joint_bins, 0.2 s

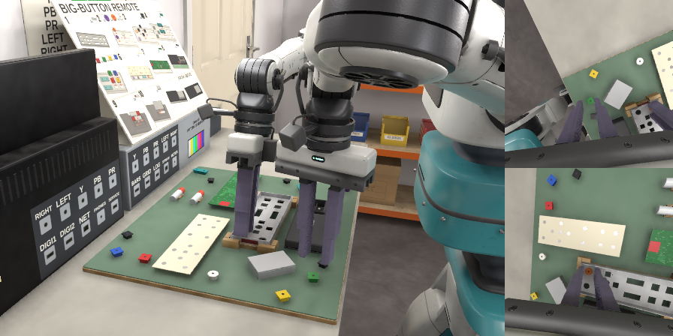R joints 89 6 -95 87 -89 74 -97, 427 92 887, 1 21 -98, -4 -98 -21, 23. L joints 118 50 -118 139 97 -73 157, 293 184 916, 0 0 -100, 96 -29 -1, 25. Torso joints 345. Base. Camera 257 773 1267, 21 -91 -36, -97 -24 3

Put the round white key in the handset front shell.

132 129 131 129 132 132 128 61 128 128 128 128 128 128 128 50 128 128 128 128
